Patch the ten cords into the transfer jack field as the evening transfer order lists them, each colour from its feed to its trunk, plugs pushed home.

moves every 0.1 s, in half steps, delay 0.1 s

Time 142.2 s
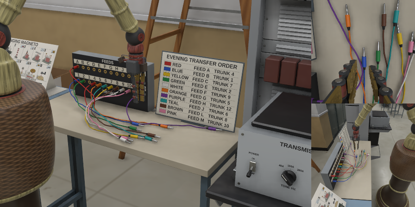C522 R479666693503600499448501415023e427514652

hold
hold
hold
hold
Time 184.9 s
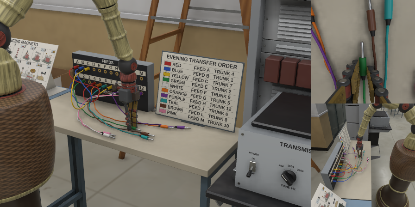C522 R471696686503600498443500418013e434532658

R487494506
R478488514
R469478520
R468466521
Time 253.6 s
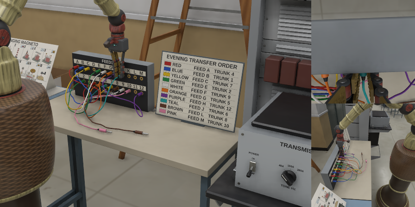C522 R455655748502600502584500446013e410520676

R499496494500500500510
hold
hold
hold
hold
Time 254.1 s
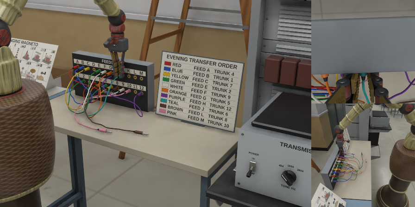C522 R455655747502600502584500446015e410520676

hold
R499494498
R498486496
R498474490
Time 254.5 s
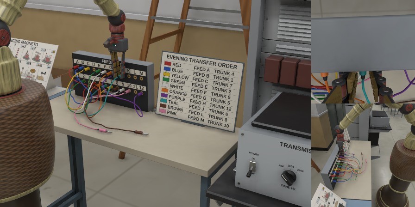C522 R455655747502600502584500446023e410520676

R501462473500506500500
R507458456500514500500
R518468436500526500500
R525482423500536500500
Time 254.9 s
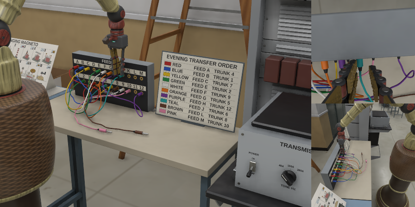C522 R455649743502600502582499443023e409514672

R531496416500544500500
R534498417500548500500
R533504416500550500500
R531510416500550500500
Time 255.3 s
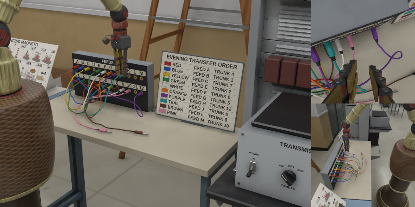C522 R461647727503600502562500422023e411508663

R530520415498550501500
R533528416500550500500
R532536414499550498500
R533536416499548498500
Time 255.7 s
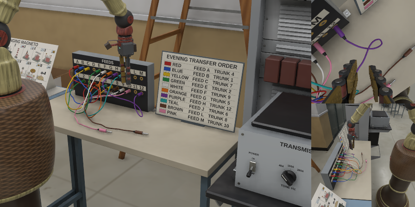C522 R467652710502600501531501405023e416506656

R533536416497548499500
R534536417500550500500
R531536416500550500500
R531536416499548498500
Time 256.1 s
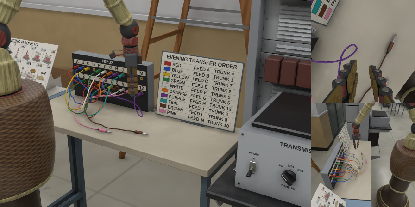C522 R474660694503600500496500400023e422509650

R532534418499544498500
R529534422499538498500
R523526438499526498500
R514518457499514498500
